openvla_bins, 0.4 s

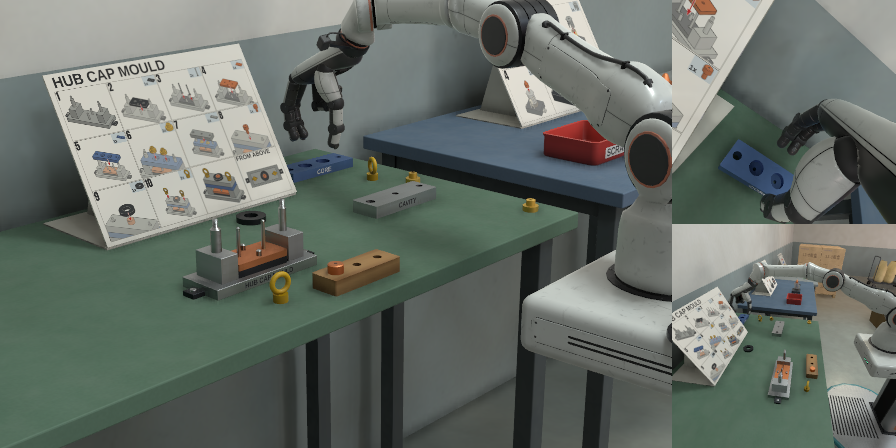R -40 -176 2202, 1 95 31, -71 -21 68, 76, tips 22 18 177, 34 115 178, 9 115 178, -14 57 94, -30 56 85. Base. Camera 608, -1 -95 -32

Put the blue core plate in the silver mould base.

126 127 130 128 128 128 142 128 128 128 128 128 128 128 128 128 128 128 128 128 128 128 128 128 128
